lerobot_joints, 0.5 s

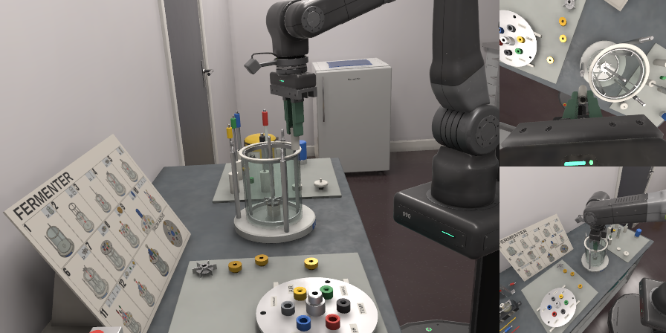R joints 5 19 87 0 74 -5, 476 -100 259, 0 1 -100, 0 -100 -1, 16. Torso joints 447. Base. Camera 985 719 512, -41 -85 -32, -89 46 -8
{"j1.pos": 5.0, "j2.pos": 18.7, "j3.pos": 87.3, "j4.pos": 0.4, "j5.pos": 74.1, "j6.pos": -5.1, "grip.pos": 15, "t1.pos": 447.0, "forward.pos": 0.0, "left.pos": 0.0, "turn_left.pos": 0.0}

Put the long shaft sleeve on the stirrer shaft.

{"j1.pos": 15.3, "j2.pos": 22.2, "j3.pos": 77.3, "j4.pos": 0.3, "j5.pos": 80.8, "j6.pos": -14.5, "grip.pos": 9, "t1.pos": 447.0, "forward.pos": -0.1, "left.pos": 0.3, "turn_left.pos": 0.0}
